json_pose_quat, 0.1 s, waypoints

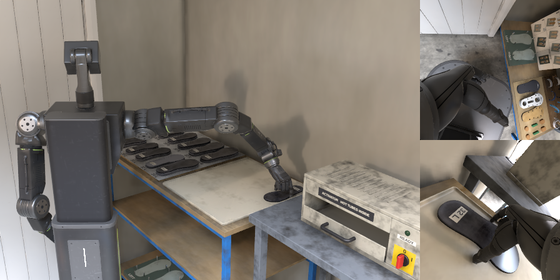R 130 -764 855, 2 -7 -100, -81 -59 3, 53, tips 12 -7 104, 13 80 105, 5 37 63, -9 34 55, -18 33 50. L 154 11 471, -3 -88 -48, -53 -39 75, 81, tips 13 10 103, 18 -89 104, 3 -90 105, -10 -90 102, -24 -88 86. Base. Camera -1740 -425 1804, 93 -2 -36, -2 -100 0
{"right": {"position": [0.130, -0.764, 0.855], "rotation": [0.028, 0.891, -0.453, 0.025], "gripper": 0.053, "thumb": [0.012, -0.007, 0.104], "index": [0.013, 0.080, 0.105], "middle": [0.005, 0.037, 0.063], "ring": [-0.009, 0.034, 0.055], "little": [-0.018, 0.033, 0.050]}, "left": {"position": [0.154, 0.011, 0.471], "rotation": [0.493, 0.825, -0.245, 0.129], "gripper": 0.081, "thumb": [0.013, 0.010, 0.103], "index": [0.018, -0.089, 0.104], "middle": [0.003, -0.090, 0.105], "ring": [-0.010, -0.090, 0.102], "little": [-0.024, -0.088, 0.086]}, "base": [0.000, 0.000, 0.000]}

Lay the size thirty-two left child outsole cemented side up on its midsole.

{"right": {"position": [0.130, -0.762, 0.845], "rotation": [0.028, 0.891, -0.452, 0.024], "gripper": 0.038, "thumb": [0.012, -0.001, 0.105], "index": [0.013, 0.078, 0.105], "little": [-0.017, 0.033, 0.049]}, "left": {"position": [0.155, 0.011, 0.471], "rotation": [0.496, 0.823, -0.245, 0.130], "ring": [-0.011, -0.090, 0.102]}}
